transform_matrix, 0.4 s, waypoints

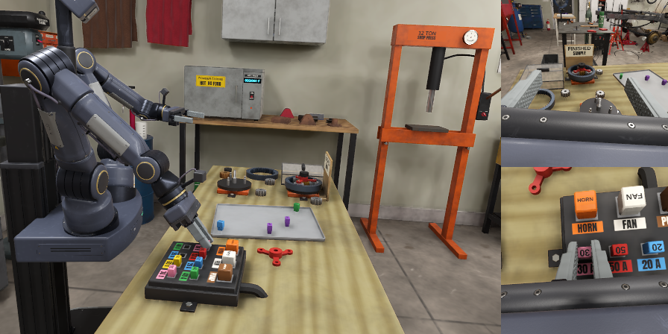R 412 -431 59, 59 -11 -80, -18 -98 1, 17. L 358 273 265, 94 -34 -7, -35 -94 -6, 110. Base. Camera 412 -1292 472, 11 96 -25, 99 -10 5
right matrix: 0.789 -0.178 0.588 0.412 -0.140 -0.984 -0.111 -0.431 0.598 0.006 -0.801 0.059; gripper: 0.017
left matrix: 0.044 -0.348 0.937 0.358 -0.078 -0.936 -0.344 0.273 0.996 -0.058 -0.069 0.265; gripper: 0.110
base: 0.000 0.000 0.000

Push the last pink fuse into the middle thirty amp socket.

right matrix: 0.791 -0.176 0.586 0.411 -0.138 -0.984 -0.109 -0.431 0.596 0.005 -0.803 0.058; gripper: 0.000
left matrix: 0.046 -0.348 0.936 0.360 -0.078 -0.936 -0.344 0.272 0.996 -0.057 -0.070 0.265
base: 0.000 0.000 0.001
